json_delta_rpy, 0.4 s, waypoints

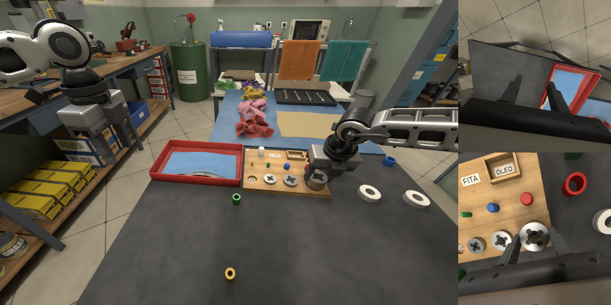R 485 -268 50, 21 -2 -98, -11 -99 0, 55. L 437 253 192, 0 -1 -100, 99 -10 0, 50. Base. Head 0 39. Camera 126 0 438, 78 0 -63, 0 -100 0

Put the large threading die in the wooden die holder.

{"right": {"position": {"x": -0.8, "y": 1.3, "z": -3.7}, "grip": 0.40}, "left": {"position": {"x": -0.3, "y": 0.0, "z": -0.1}}, "head": {"pan": 0.1, "tilt": 0.0}}
